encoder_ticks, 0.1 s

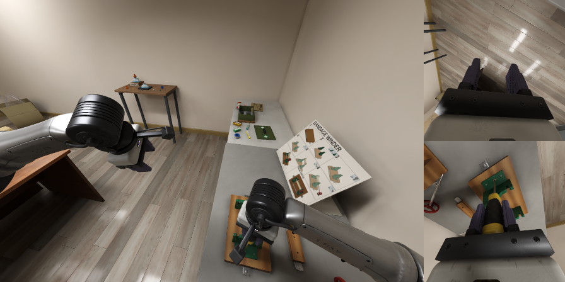R joints 86 16 -84 106 -92 96 -89, 442 18 188, 0 0 -100, 3 100 0, 30. L joints 121 73 -90 129 -87 100 -5, 404 352 369, 39 13 -91, -78 -47 -40, 52. Torso joints 350. Base. Head 29 37. Camera 236 42 654, 70 38 -60, 48 -88 0
3030,2226,1097,3248,1003,3141,1038,30,3426,2878,1024,3518,1054,3191,1986,52,350,0,0,2048,2374,2468

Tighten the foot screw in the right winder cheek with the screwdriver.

3024,2227,1100,3251,998,3144,1381,0,3426,2878,1024,3518,1054,3191,1986,52,349,0,0,2048,2374,2468
